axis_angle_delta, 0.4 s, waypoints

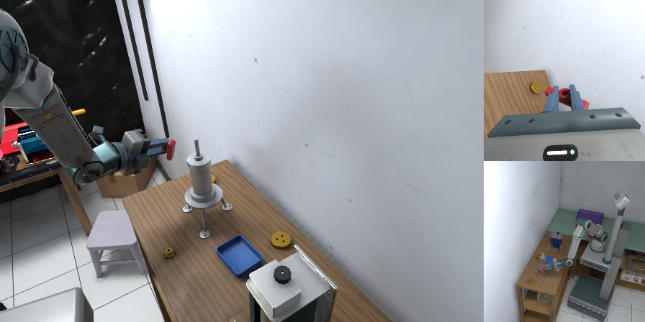R 391 547 201, 82 48 -30, 42 -16 89, 20. Camera 335 -228 676, 28 76 -58, 93 -36 -4

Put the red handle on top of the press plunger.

position: 2.0 -2.5 7.8; rotation: -0.82 -0.54 -0.18 42.2; gripper: 0.0
